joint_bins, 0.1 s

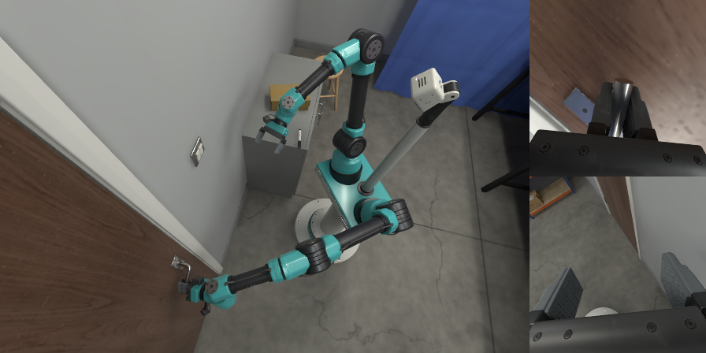R joints -4 -6 125 46 20 107, 463 -238 366, 69 50 -52, 55 -83 -8, 94. L joints 0 68 34 52 28 43, 978 165 178, 80 -52 -31, 52 32 79, 16. Camera 705 350 1320, -17 -42 -89, -94 35 1

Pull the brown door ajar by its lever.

128 128 128 128 128 128 255 128 128 128 128 128 128 5
